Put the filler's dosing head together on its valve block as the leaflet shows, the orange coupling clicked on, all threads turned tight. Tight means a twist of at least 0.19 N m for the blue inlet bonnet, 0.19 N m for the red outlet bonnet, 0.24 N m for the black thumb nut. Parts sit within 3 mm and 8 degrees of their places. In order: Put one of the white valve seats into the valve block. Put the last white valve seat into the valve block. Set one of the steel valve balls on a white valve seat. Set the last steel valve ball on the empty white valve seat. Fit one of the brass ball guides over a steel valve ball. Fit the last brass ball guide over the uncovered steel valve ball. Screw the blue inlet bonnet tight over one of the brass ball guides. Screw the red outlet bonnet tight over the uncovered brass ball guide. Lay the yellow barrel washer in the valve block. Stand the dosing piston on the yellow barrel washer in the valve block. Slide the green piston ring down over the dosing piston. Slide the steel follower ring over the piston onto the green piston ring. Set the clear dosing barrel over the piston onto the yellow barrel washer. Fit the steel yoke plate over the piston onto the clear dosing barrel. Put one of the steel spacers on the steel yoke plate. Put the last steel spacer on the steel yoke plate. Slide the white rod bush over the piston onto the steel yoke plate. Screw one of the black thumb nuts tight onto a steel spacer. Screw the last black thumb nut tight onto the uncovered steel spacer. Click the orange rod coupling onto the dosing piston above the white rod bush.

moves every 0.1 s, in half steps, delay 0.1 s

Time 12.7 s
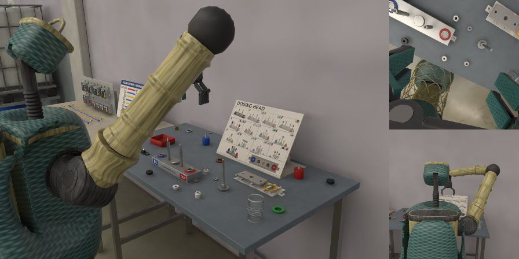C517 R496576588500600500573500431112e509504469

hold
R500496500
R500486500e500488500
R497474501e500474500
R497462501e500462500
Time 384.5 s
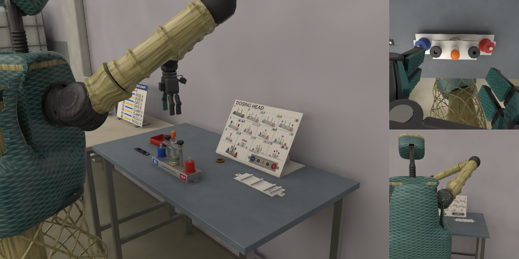C517 R472589624500600501534501406090e517485522

R500476500
R500488500
hold
hold
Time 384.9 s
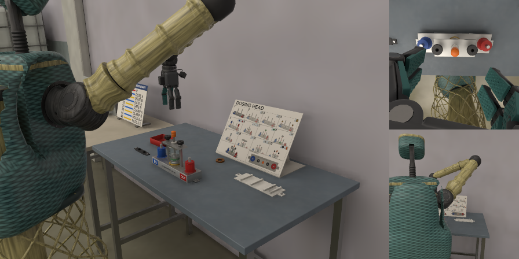C517 R473585624500600501534500406090e516484520

hold
hold
hold
hold
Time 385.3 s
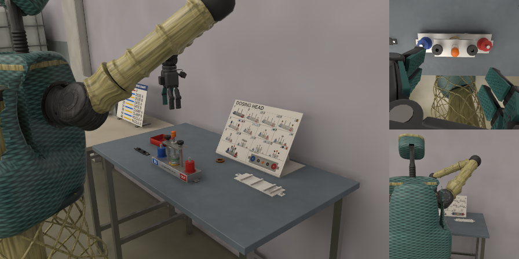C517 R473586624500600500534500406090e516484521

hold
hold
hold
hold
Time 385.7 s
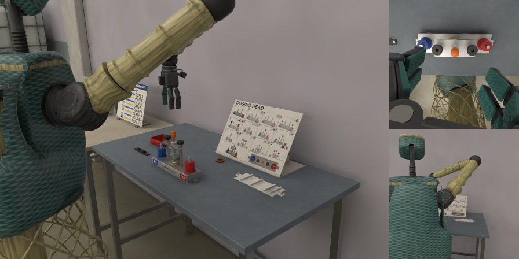C517 R473586624500600500534500406090e516484521

done
